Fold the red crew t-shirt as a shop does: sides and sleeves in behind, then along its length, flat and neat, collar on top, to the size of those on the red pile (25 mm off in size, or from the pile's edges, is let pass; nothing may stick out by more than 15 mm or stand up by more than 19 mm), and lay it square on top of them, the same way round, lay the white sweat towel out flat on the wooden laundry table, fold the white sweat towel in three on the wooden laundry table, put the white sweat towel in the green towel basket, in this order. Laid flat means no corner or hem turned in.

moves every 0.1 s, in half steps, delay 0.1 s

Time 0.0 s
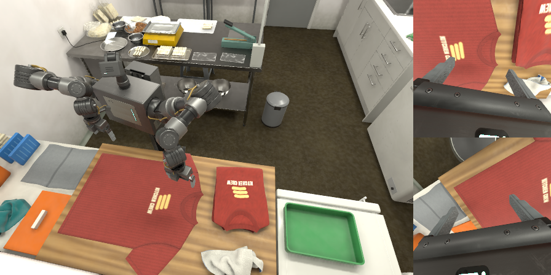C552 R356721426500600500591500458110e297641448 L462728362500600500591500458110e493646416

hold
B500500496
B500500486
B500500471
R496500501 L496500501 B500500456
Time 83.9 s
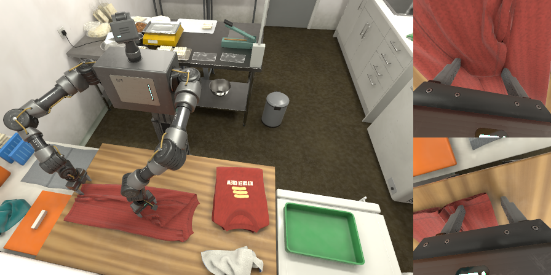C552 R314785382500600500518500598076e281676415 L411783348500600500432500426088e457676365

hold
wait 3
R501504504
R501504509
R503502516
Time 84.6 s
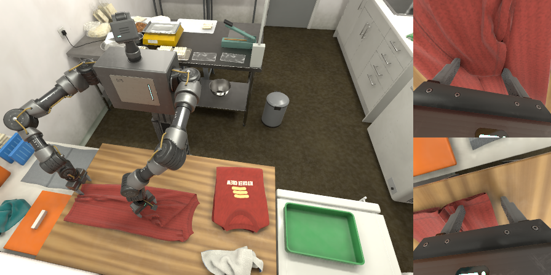C552 R314785382500600500518500598076e281676415 L410783348500600500432500426090e456676365

R503504520
R504504525
R504504529
R506504532
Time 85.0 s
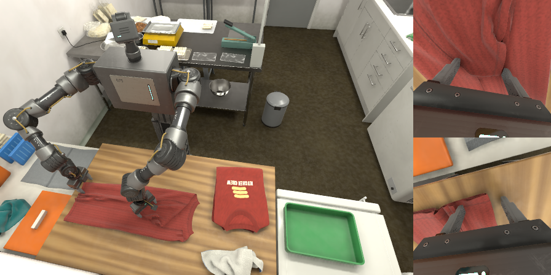C552 R315785385500600500518500598077e279676417 L410783348500600500432500426090e457676365

R506504532
R506504532
R504504529
R504504529
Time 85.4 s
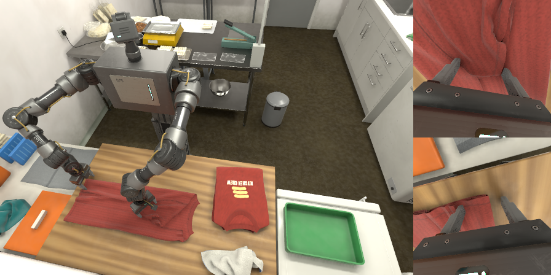C552 R316785391500600499518501598077e277677419 L410783348500600500432500426090e456676365

R504504529
R503504527
R503504522
R502504518
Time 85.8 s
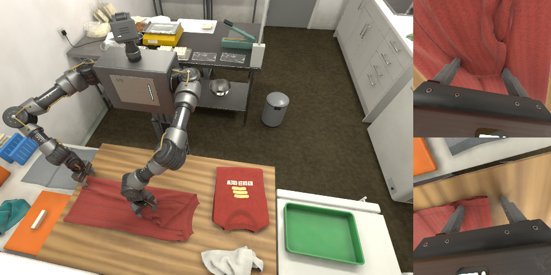C552 R317785395500600499518501598077e276677421 L410783348500600500432500426090e456676365

R502504513
hold
hold
hold
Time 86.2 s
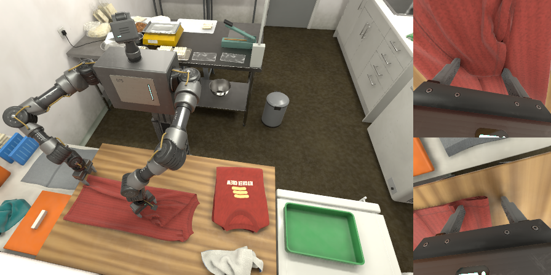C552 R317785397500600499518501598077e275677422 L410783348500600500432500426090e456676365

hold
R500496506 L500492500
R500488506504500499500 L502482501
R499478504 L503470499
R500470500 L504466499
R501460498 L507458498
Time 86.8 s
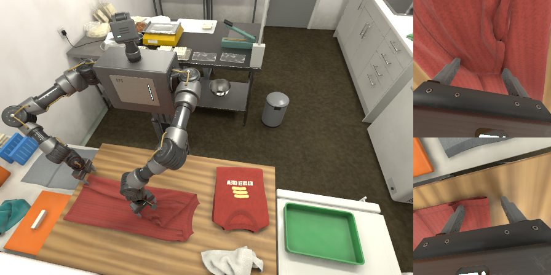C552 R317783398500600501518499598077e275676422 L410780348500600500432500426090e458674364

R499454496 L509454499
R498450487 L519452494
R497452473 L532456488
R495454454 L550458480
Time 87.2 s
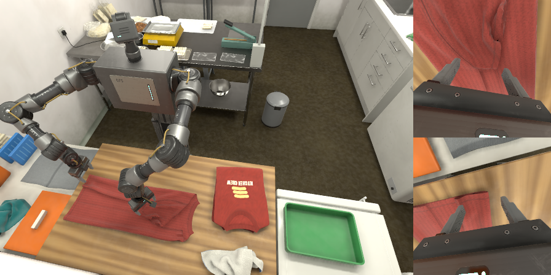C552 R317774397500600501518499598077e273671422 L413771348500600500432500426090e461668363

R495456437e518464475 L563462474
R494460430 L570470472
R495466432 L568476471e555472496
R494476445 L555482477
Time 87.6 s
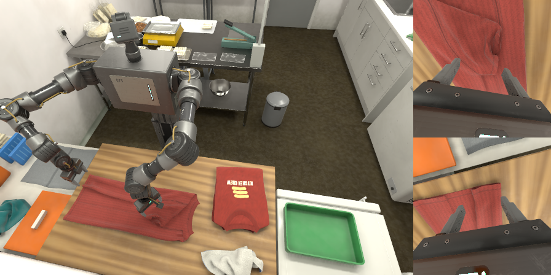C552 R315765386500600501518499598077e276664418 L424764343500600500432500426090e472662362

R493484459 L538486484
R495492479 L520494492
hold
R500500500
